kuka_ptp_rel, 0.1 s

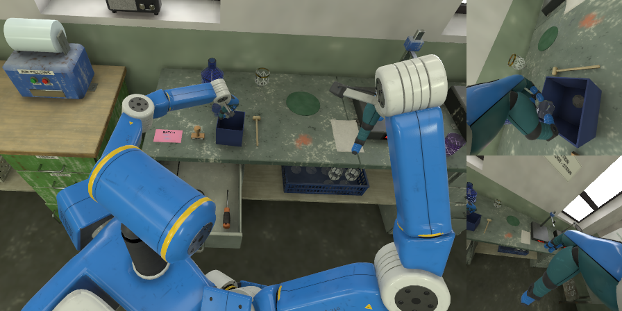R joints 121 72 -51 81 94 -115 40, 471 -240 856, 0 0 -100, 100 0 0, 96, tips 15 -12 123, 21 106 124, 4 106 125. L joints 80 51 -85 60 76 -54 25, 753 294 327, -11 20 -97, -99 7 12, 20, tips 17 -22 107, 17 -70 108, 6 -45 63. Torso joints 667. Base. Camera -35 -234 1317, 51 31 -81, 57 -82 5

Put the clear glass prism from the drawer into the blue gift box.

L: PTP_REL {A1 -0.16, A2 -0.22, A3 -0.01, A4 -0.26, A5 -0.08, A6 0.18, A7 -0.01}
L: GRIP(16.5)
L: SET_middle({middle_x 0.0, middle_y 0.2, middle_z 1.1})
